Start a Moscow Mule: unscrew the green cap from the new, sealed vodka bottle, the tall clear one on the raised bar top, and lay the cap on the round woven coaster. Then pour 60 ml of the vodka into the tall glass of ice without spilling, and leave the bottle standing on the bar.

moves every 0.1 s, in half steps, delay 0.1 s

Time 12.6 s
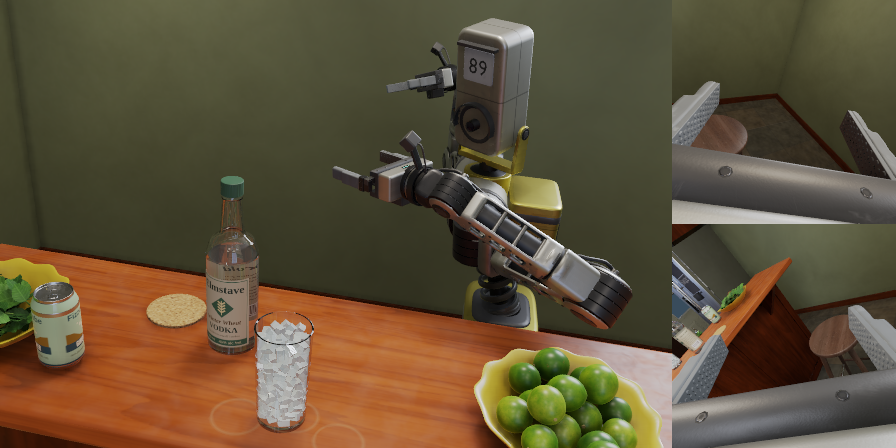C526 R548614698409510459465536587110e602677740 L518613558433507574574495567110e616642497

hold
L504494494498496498500
L510486484496492494500
L513476464492484486500e522482515
L516464444487474480500e520476517
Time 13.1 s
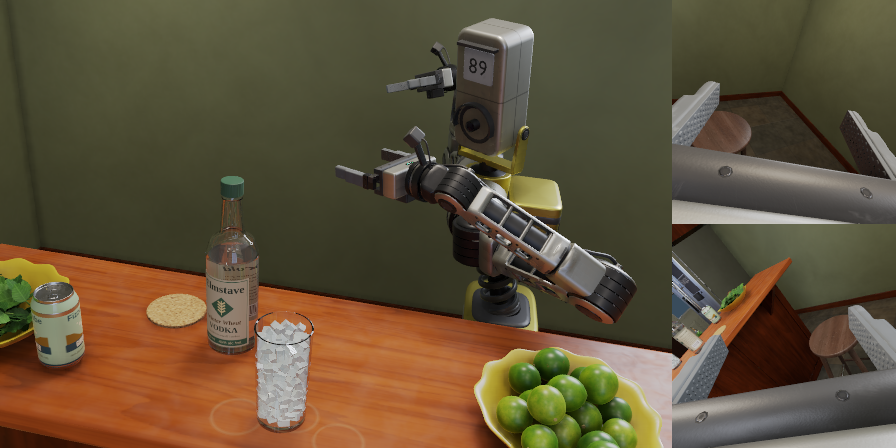C526 R548614698409510459465536587110e602677740 L519612555430511571571494570110e618641499

L512456424485466474500e510462516
L504452412483460470500e500446514
L487454406485456468500e482436508
L471460403487454470500e466430505
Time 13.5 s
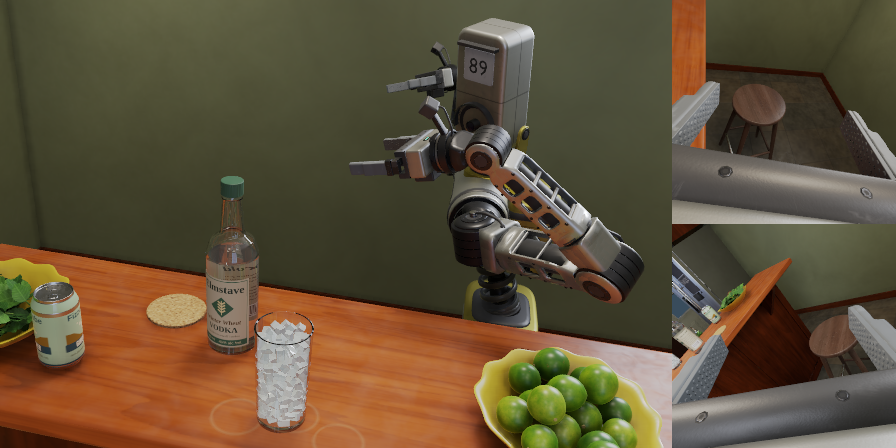C526 R548614698409510459465536587110e602677740 L521602538419533548548492587110e620633502

L455466403489456472500e450432499
L445472405491458472500e436434498
L436480410493460474500e424438496
L428484414493462476500e418440500
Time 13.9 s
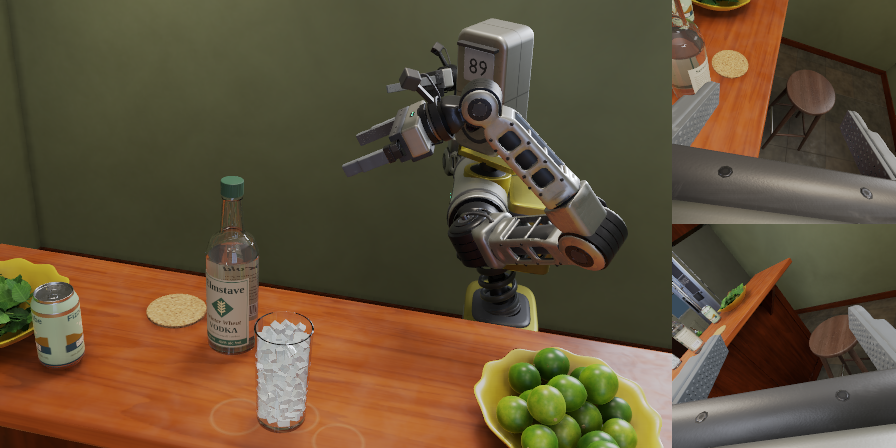C526 R548614698409510459465536587110e602677740 L511595518417553518516492598110e610618502

L424488418493464478500e414442508
L422492420493466478500e415442520
L422494428493470480500e415444528
L426496436494474484500e413456526
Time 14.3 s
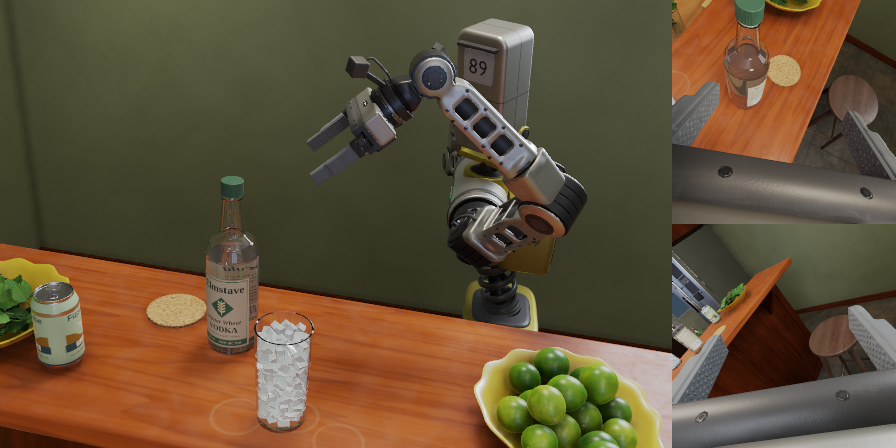C526 R548614698409510459465536587110e602677740 L495593500426567495489496599110e592605504

L441496450496480488500e425470524
L459498465498486492500
L477498481498492496500
L492498492
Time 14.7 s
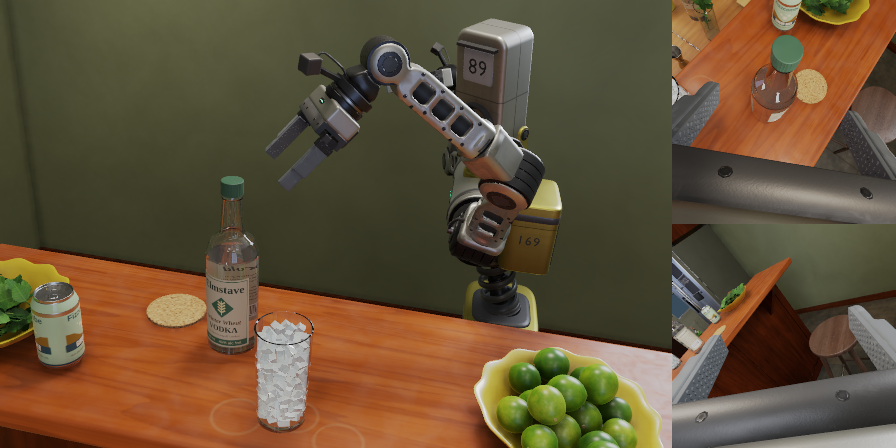C526 R548614698409510459465536587110e602677740 L484592491434573484476499597110e576598510

hold
hold
L498502500500500500460
L490510498500500500460
L478522495500500500461
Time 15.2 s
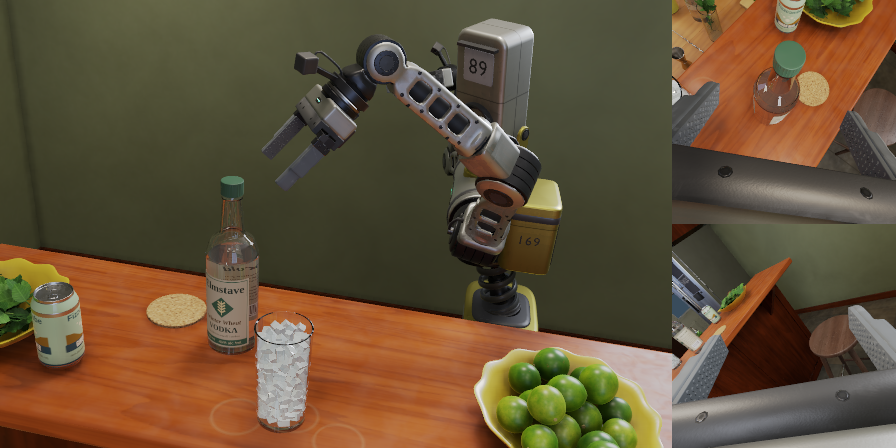C526 R548614698409510459465536587110e602677740 L483592490434573483475500597107e574597511

L462540489
L450552485500500500487
L444558484
L446558485
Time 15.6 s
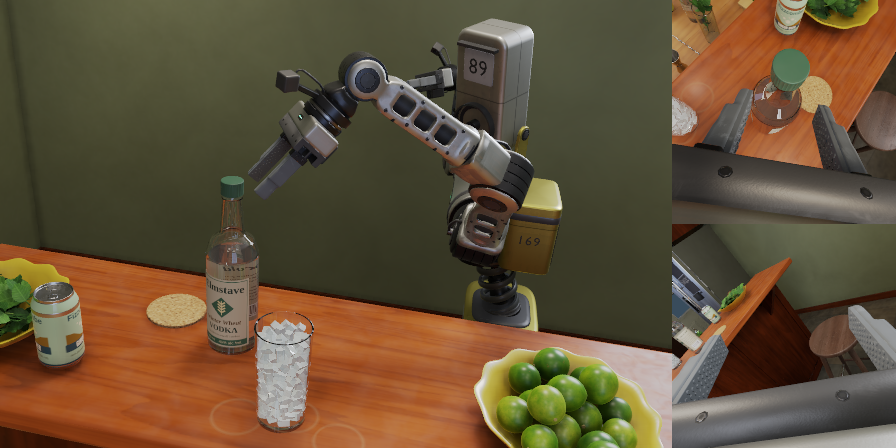C526 R548614698409510459465536587110e603677740 L476600488434573483475500597055e571599509

L456550489
L466538491
L478524495
L486514496
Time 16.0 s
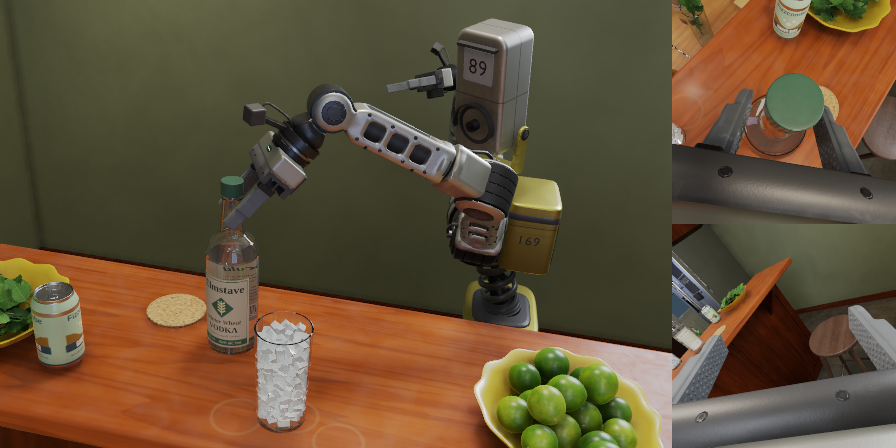C526 R548614698409510459465536587110e602677740 L466610486434574483475500597055e565602507

L494506498
hold
hold
L500500500500500500460
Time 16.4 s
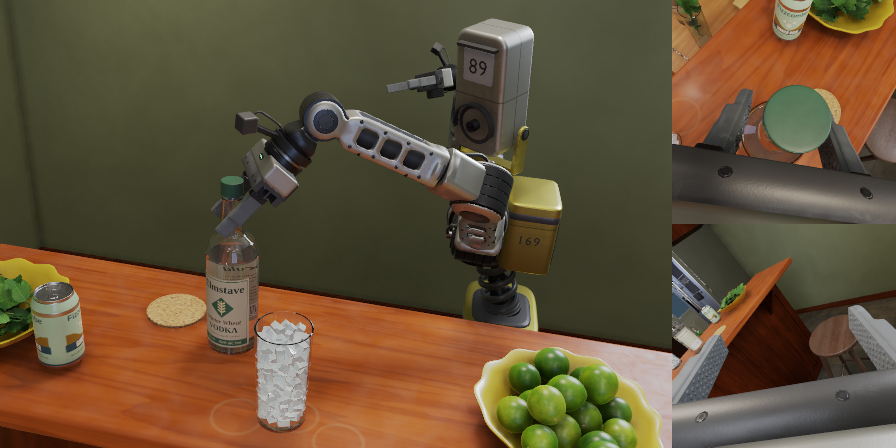C526 R548614698409510459465536587110e603677740 L464612485434573483475500597055e564603507

L500500500500500500460
L500500500500500500460
hold
hold
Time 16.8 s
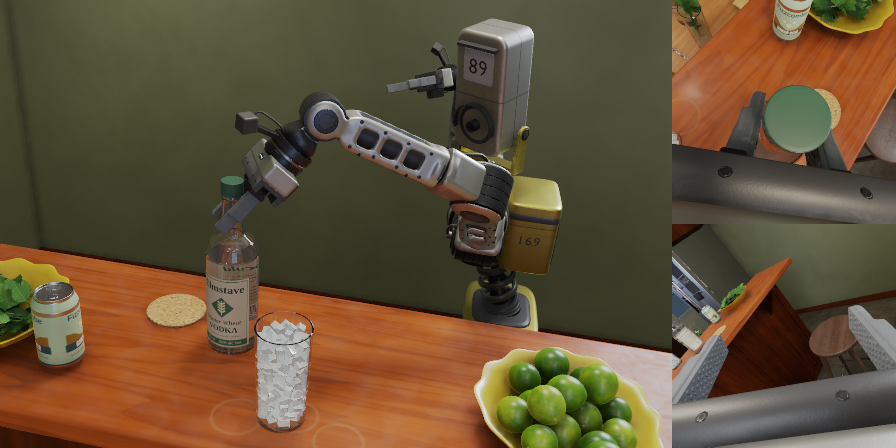C526 R548614698409510459465536587110e602677740 L464612485434573483475500597034e564603507

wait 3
L500492502
L502484502
L504470502
L506458504
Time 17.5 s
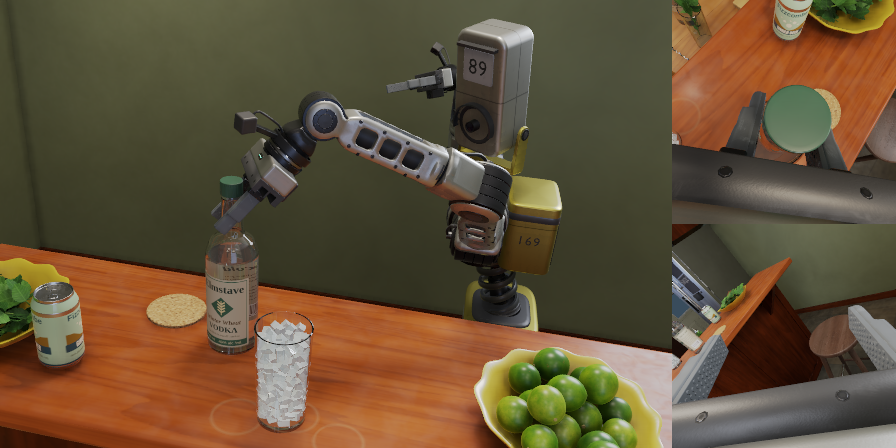C526 R547614698409510459465536587110e603677740 L464612485435574483475500597034e564603507

L506458506
L506464504
L506476502
hold
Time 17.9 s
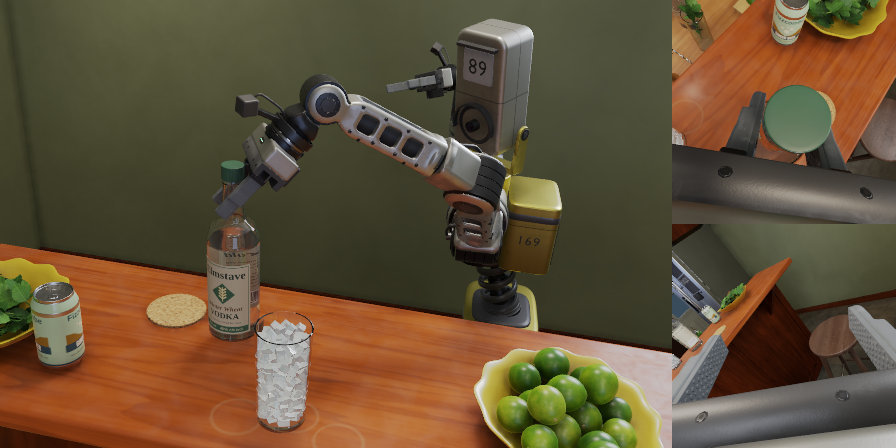C526 R547614698409510459465536587110e603677740 L464606485435574484475500597034e562600510

hold
hold
hold
hold
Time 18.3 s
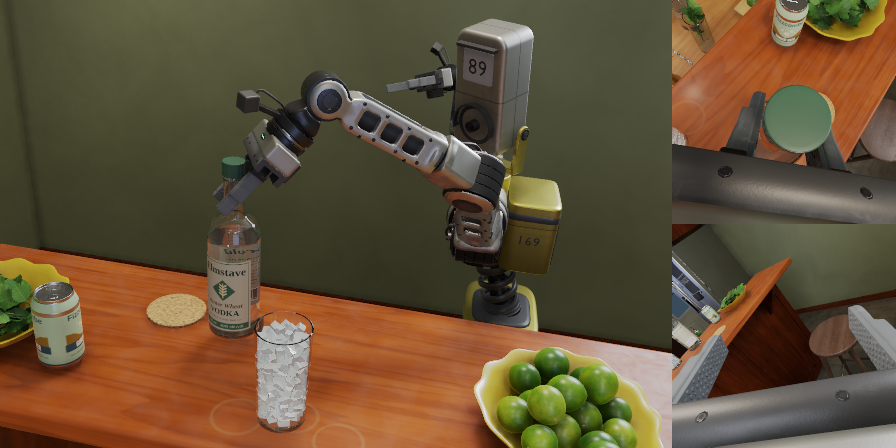C526 R547614698409510459465536587110e603677740 L465605485434573483475500597034e562600510

hold
L506492504
hold
hold
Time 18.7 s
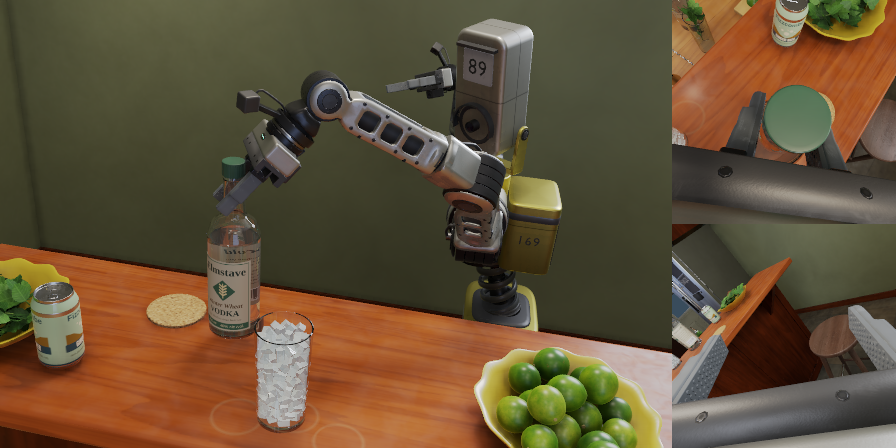C526 R547614698409510459465536587110e603677740 L465605485434573483475500597034e562600510

hold
R494506492502492502500 L508488516500504500500
R483514478504484502500 L515484536500510500500
R467526463506472504500 L522476563500518500500
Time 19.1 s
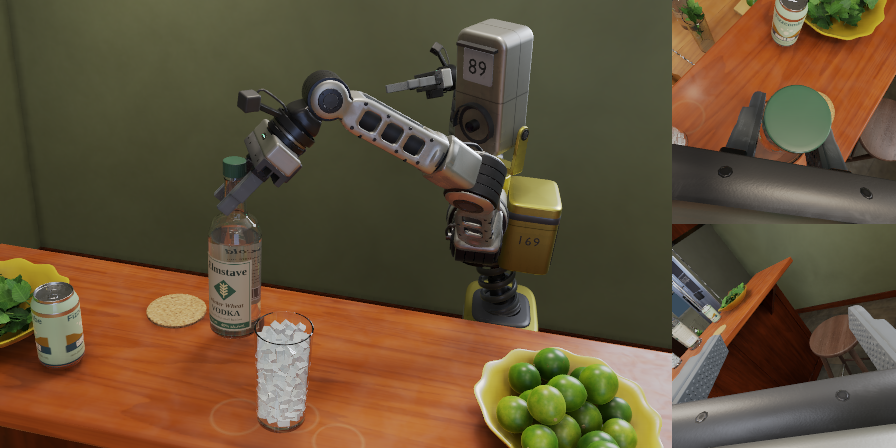C526 R547614697410510457463535586110e602678740 L465605486434573484476500597034e562600510

R455536449510462506500 L528472583500526500500
R446542435510456508500 L533472601500532500500
R442544430510454508500 L535476609500534502500
R440546426510454508500 L533480613500536500500
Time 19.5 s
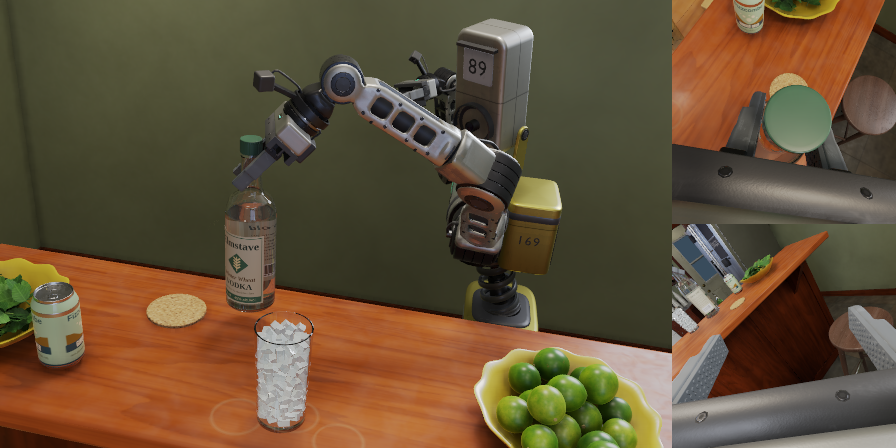C526 R537621686423511437441528576110e598683738 L470600503432574496494500600034e568599510

R438546426508458510500e448514485 L531484613500536500500
R438546428504460510500e431520476 L527492615500536500500
R438546428504462510500e421524468 L525498617500536500500
R438546426504466510500e417524458 L523504615500536500500
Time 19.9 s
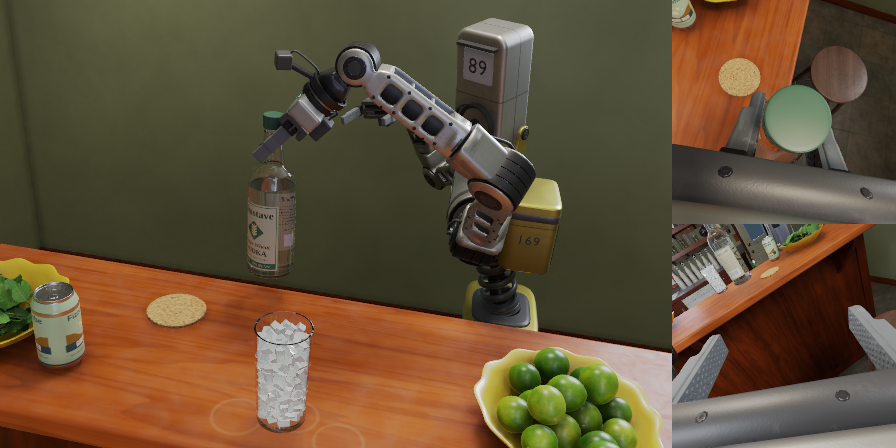C526 R524631670447511416418520554110e588686735 L476598527433573513520500598034e572598509

R438544426504468510500e415524450 L519510616500536500500
R438544426502468510500 L517516614500534500500
R438544426502470510500 L515520614500534500500
R438542426502472510500 L513524612500534500500
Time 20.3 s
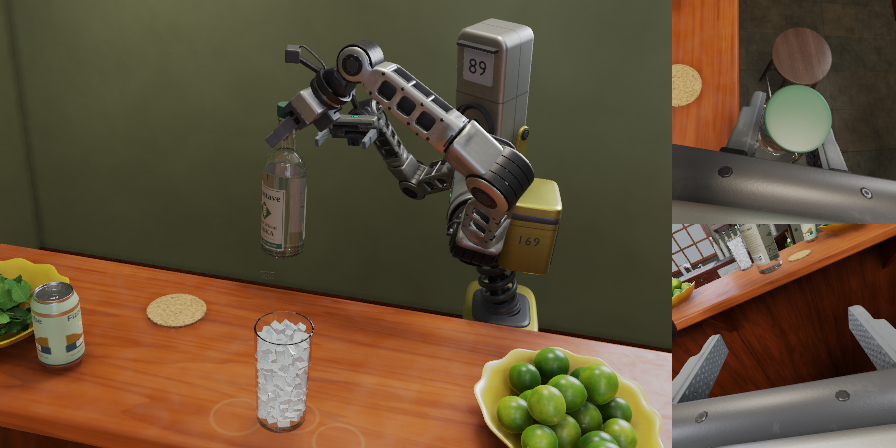C526 R510640654469510405406512532110e570691724 L480602551439573530544500590034e571598510

R438542428500472508500 L513528610500532500500
R436544428500472508500 L509532608500532498500
R438542428500474508500 L507536606500530498500
R442538432498476508500 L505540604500530498500
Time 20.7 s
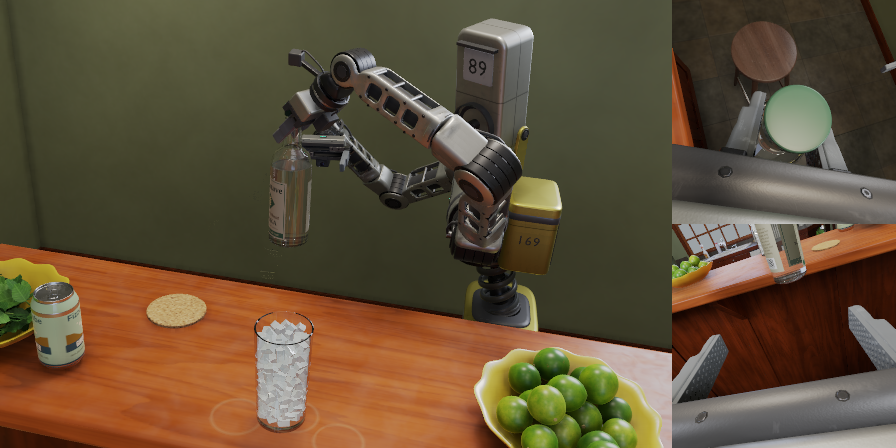C526 R497650638490509401401506511110e554692710 L483609575448573544565500576034e566596513

R450534439498480506500 L503542602500530500500e449496523
R463526455500486506500 L501540594500526500500e439506520
R475518471500492504500 L500538584500524500500e443508522
R490508486500496502500 L502528564500518498500
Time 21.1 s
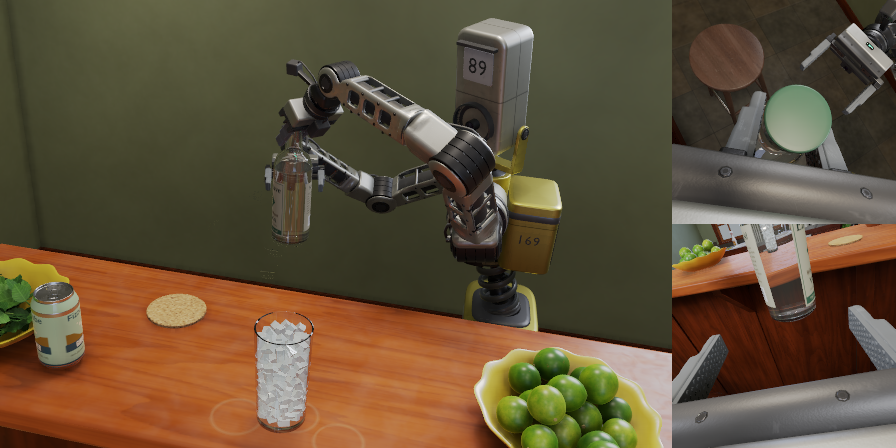C526 R486657625505509400400501495110e544689696 L483619597458573554579501561034e556595518

L501516542500512500500
R502498500 L501502520500506500500e480506507
L500496504e488508498
Le496504498
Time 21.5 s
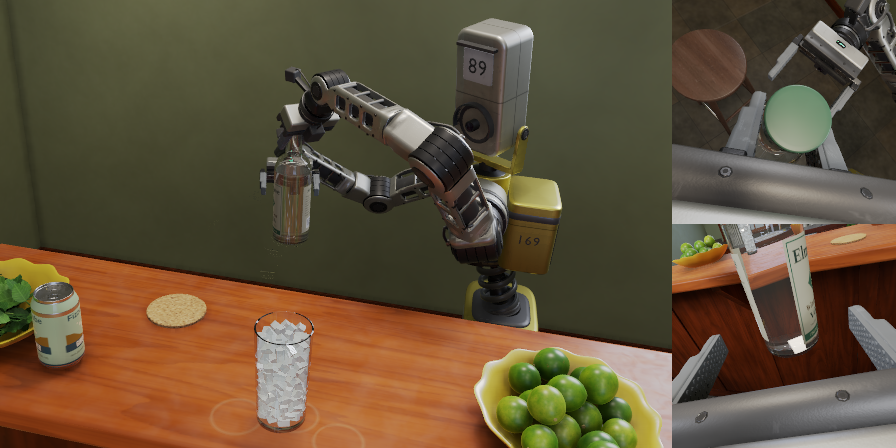C526 R484658623507509401400500493110e542688694 L484624608464573558585500553034e549596522

hold
hold
hold
hold
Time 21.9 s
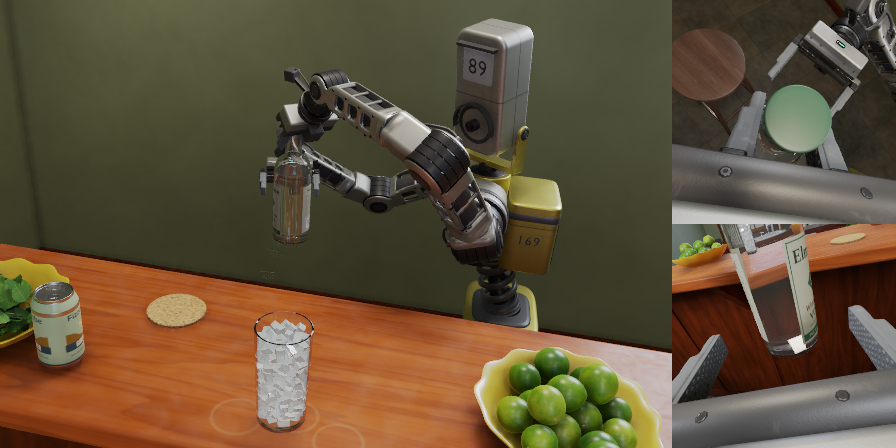C526 R484658623507509401400500493110e542688694 L483624608464574558585500553034e548597521

L500494496
hold
hold
hold
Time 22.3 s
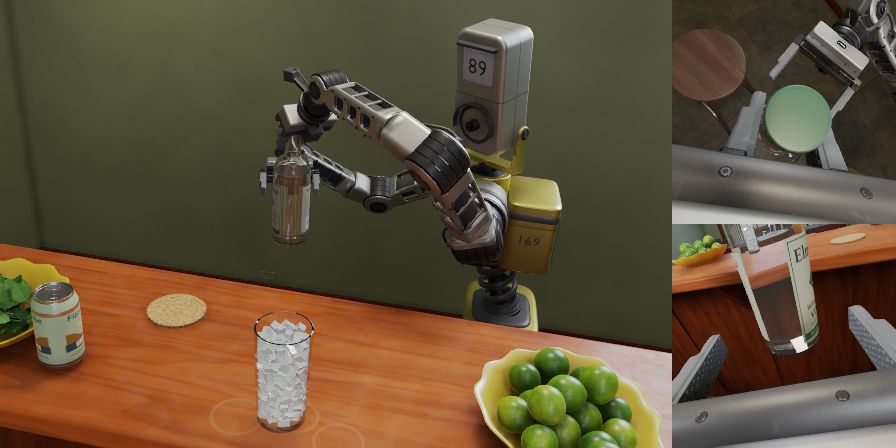C526 R484658623507509401400500493110e542688694 L483624607464574558585500553034e548597521

R502500488
R503502472
R505504448
R506504430
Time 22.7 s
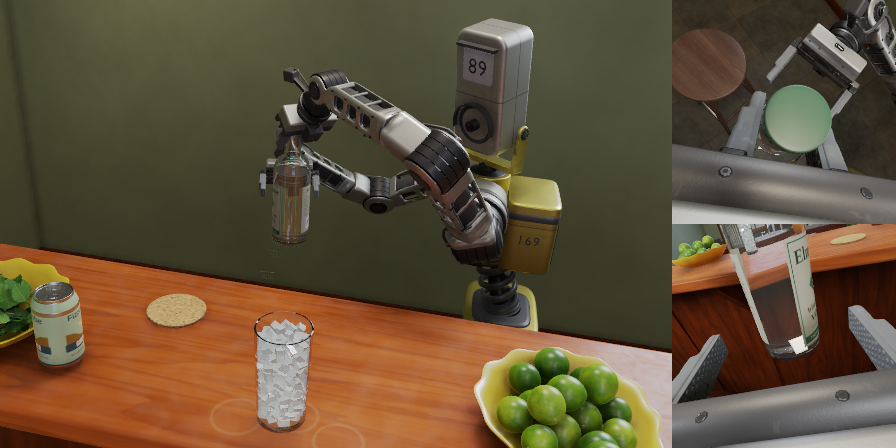C526 R484659620507509401400500493110e542688693 L483624607464574558585500553034e548597521

R508506422
R508506422
R506506434
R505504448
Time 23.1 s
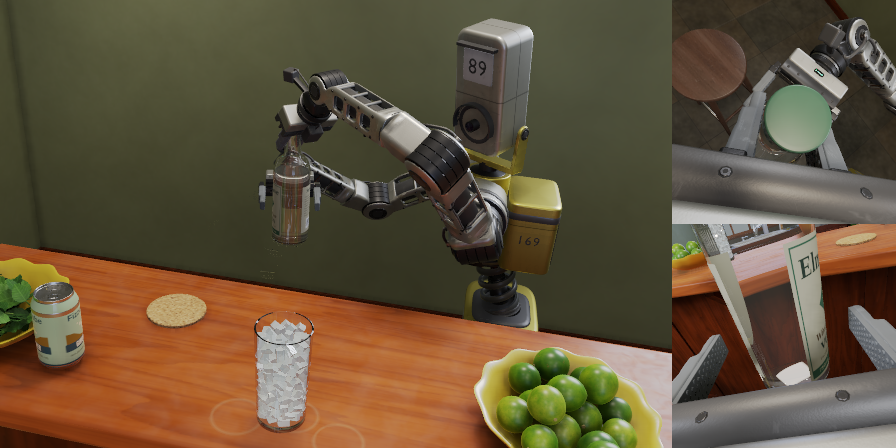C526 R486660604507509401400500493110e540689685 L483624607464574558585500553034e548597521

R503502464
R501500478
R502500490
R502500498
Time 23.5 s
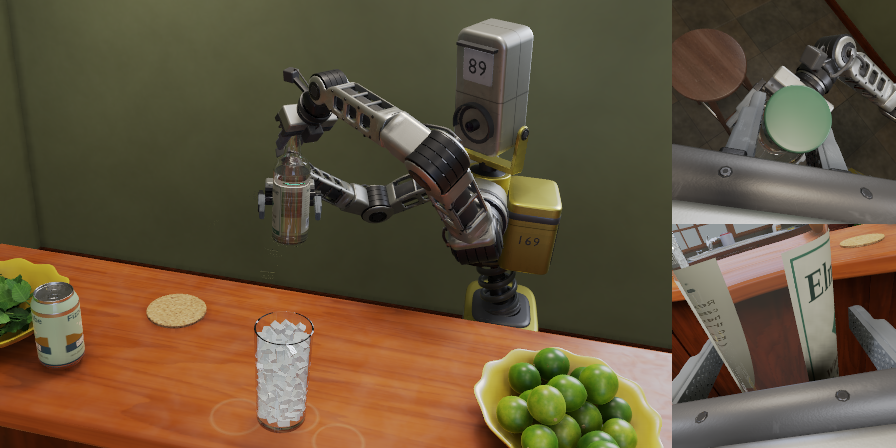C526 R486661596507509401400500493110e539689681 L483624607464574558585500553034e548597521

hold
R502500502500500500460
R502500500500500500460
R502500500500500500460
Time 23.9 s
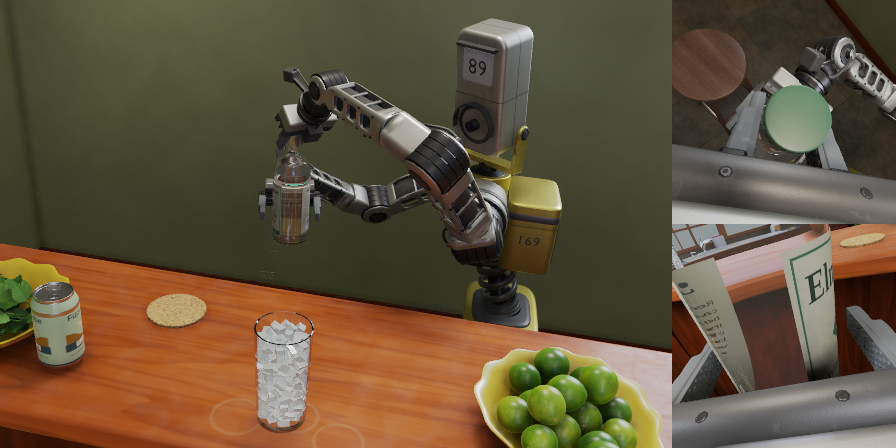C526 R486661595507509401400500493091e539689681 L483624607464574558585500553034e548597521

R500498500500500500490
R500498500500500500490
R500498500500500500490
hold
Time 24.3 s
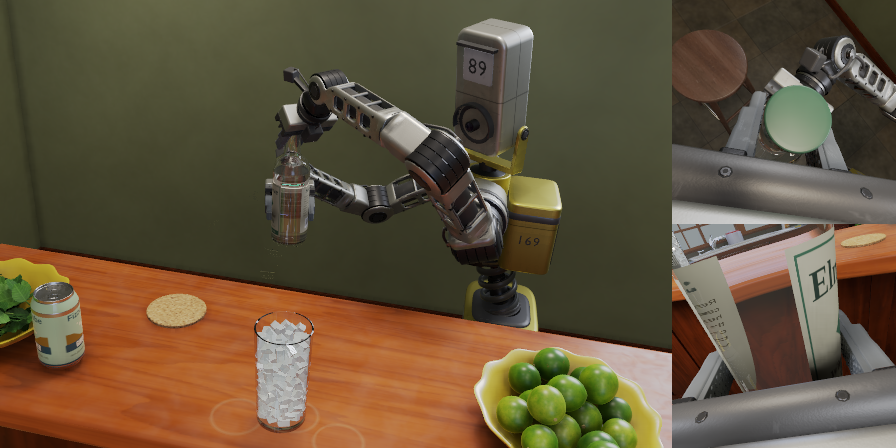C526 R486661596507508401400500493079e539689681 L483624607464573558585501552034e548597521

hold
hold
hold
L504500500502500498527
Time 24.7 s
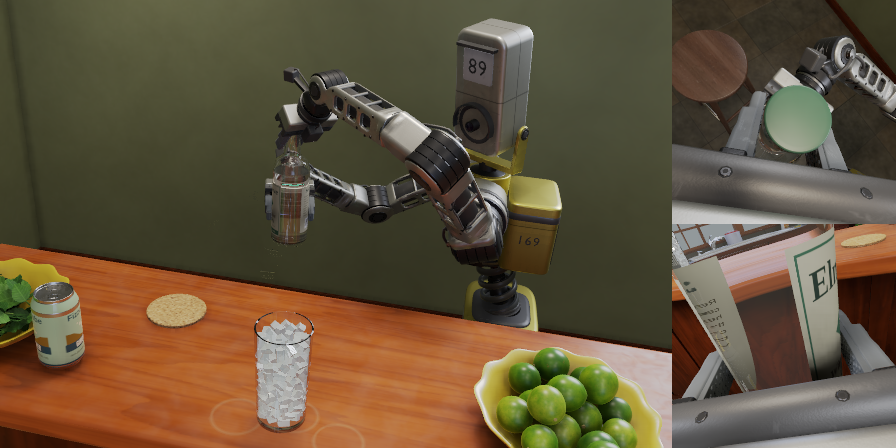C526 R486661596507508401400500493079e539689681 L483624607464573557585501553034e548597521

hold
L502502500
hold
R498492496500502504500 L502500492496502500500
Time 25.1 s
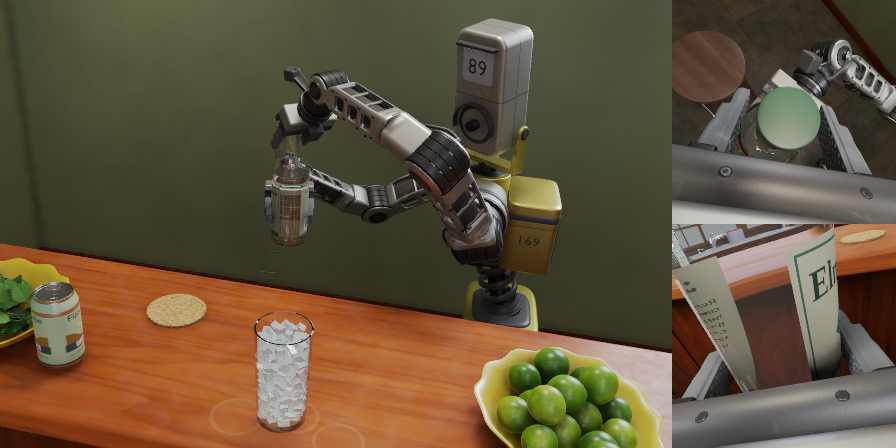C526 R486662595507509401400500493079e539689681 L483623607464573558585500553061e548597521

R490498488504504510500 L505494480492504504500
R477502479509508520500 L511488464488506508500
R467504471511512528500e489486478 L517484446482510510500
R461508467513514532500 L520482433478512515500
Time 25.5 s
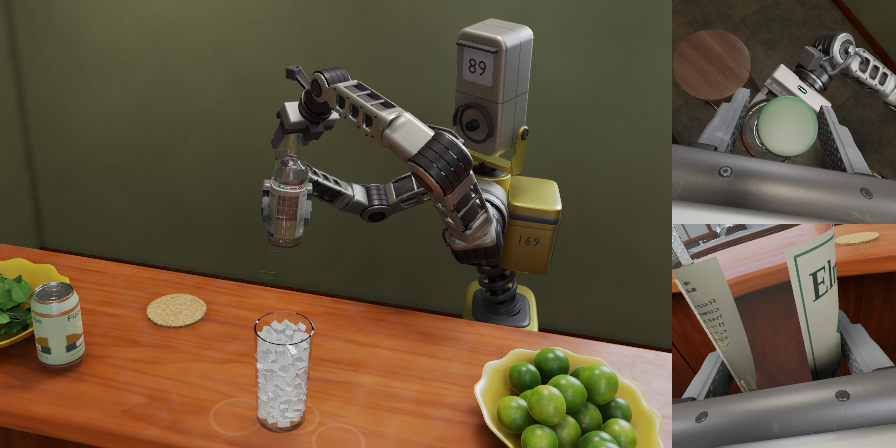C526 R483662593503513401400493496079e538688679 L484622603463575556586505550061e550597519

R459510465513514534500 L522484427476510517500
R459508465513514534500 L526490425476508517500
R461506467513514534500 L528496423476508517500
R459506467513516534500 L530502419476508517500
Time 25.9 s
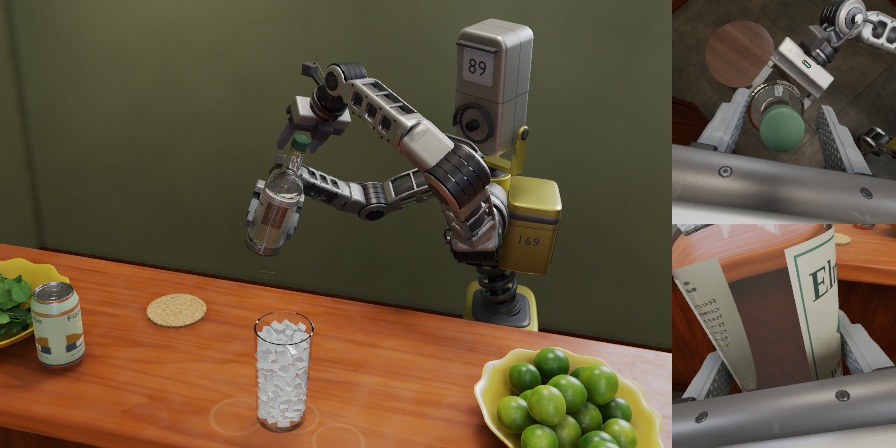C526 R474665586489522403405469504079e536684674 L488619588458578546588523541061e556600512

R459506467513516532500 L530508415476506519500
R463504471511514528500 L526512421478504519500
R473502477507510524500 L520512437482502514500
R484500486504506514500 L515508464488500508500
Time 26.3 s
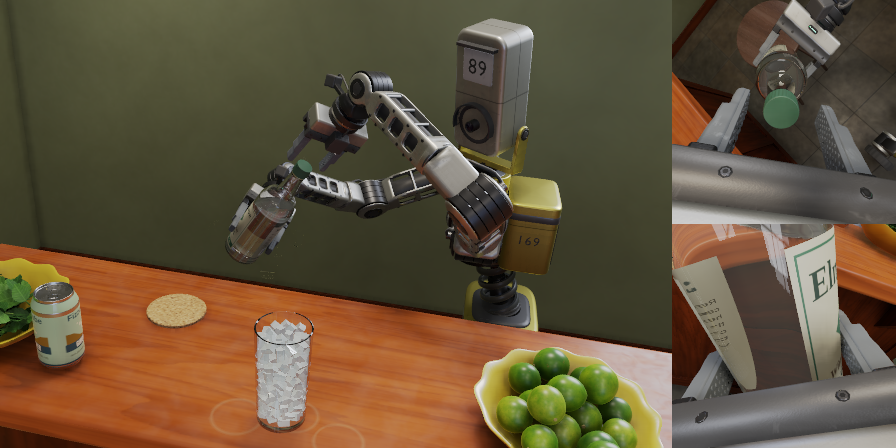C526 R466668578473527408416447509079e534681670 L494621571449579535586541532061e564609502

L508504486
R500492502
R502494504498500500500
R500494502
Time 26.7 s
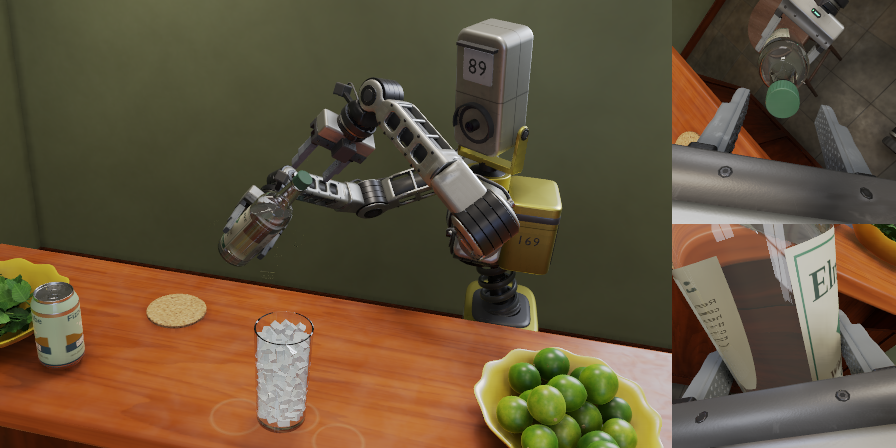C526 R463668576469527409420441510079e534680668 L495622566446578531584546530061e566612499

hold
R502494500
hold
hold
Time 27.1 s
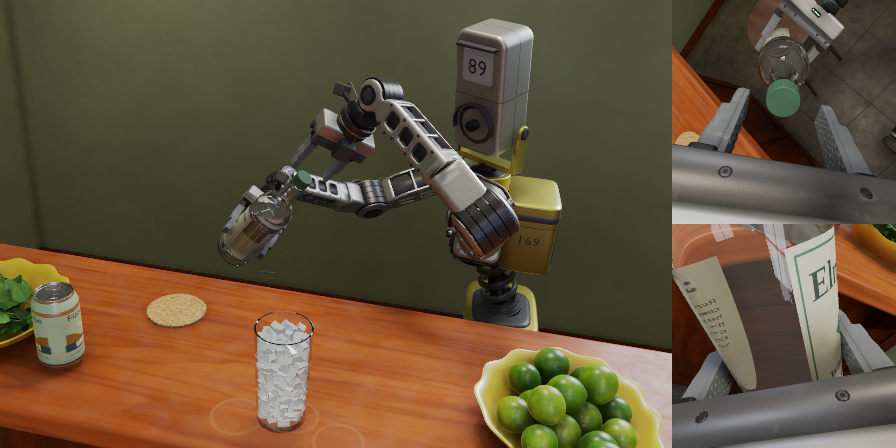C526 R463668576469527409420441510079e534680668 L495622566447579531584545530061e566612500

hold
hold
L492518504500500500495
L480536509500500500492
